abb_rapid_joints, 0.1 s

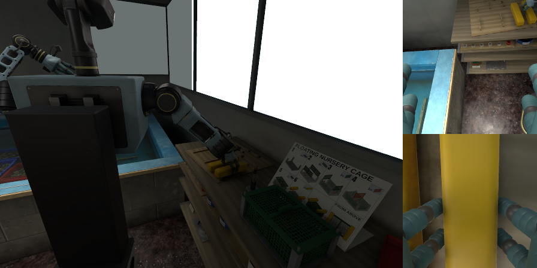R joints 4 46 -2 69 -146 68 -33, 416 -578 54, 11 -25 -96, -92 -40 0, 46, tips 18 -30 130, 19 32 131, -19 32 131, -19 -30 131. L joints 64 65 -21 95 -67 91 -131, 493 275 589, 37 -71 -60, -93 -33 -17, 112, tips 19 66 131, 19 -66 131, -19 -66 131, -19 66 131. Torso joints 891. Base. Camera -558 -292 641, 94 -9 -34, -9 -100 2
T_ROB_R: MoveAbsJ [4.0,46.1,-2.4,68.7,-145.6,68.4,-33.3], vmax, fine, tool0;
T_ROB_R: g_MoveTo 45.6;
T_ROB_R: Set_thumb [18.4,-30.3,130.4];
T_ROB_R: Set_index [18.6,31.5,131.0];
T_ROB_R: Set_middle [-18.6,31.6,130.8];
T_ROB_R: Set_ring [-18.6,-30.2,130.6];
T_ROB_L: MoveAbsJ [64.5,64.6,-21.3,95.3,-67.0,91.0,-130.8], vmax, fine, tool0;
T_ROB_L: g_MoveTo 111.7;
T_ROB_L: Set_thumb [18.6,66.1,131.0];
T_ROB_L: Set_index [18.6,-66.1,131.0];
T_ROB_L: Set_middle [-18.6,-66.2,131.0];
T_ROB_L: Set_ring [-18.6,66.1,131.0];
Set_torso [891.1];
Set_base [0.0,0.0,0.0];

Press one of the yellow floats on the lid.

T_ROB_R: MoveAbsJ [2.5,47.8,-1.2,72.3,-144.5,70.9,-32.4], vmax, fine, tool0;
T_ROB_R: g_MoveTo 30.6;
T_ROB_R: Set_thumb [18.4,-9.4,124.9];
T_ROB_R: Set_index [18.6,-1.8,119.1];
T_ROB_R: Set_middle [-18.6,-1.7,118.9];
T_ROB_R: Set_ring [-18.6,2.6,118.7];
Set_base [0.2,-0.1,0.0];
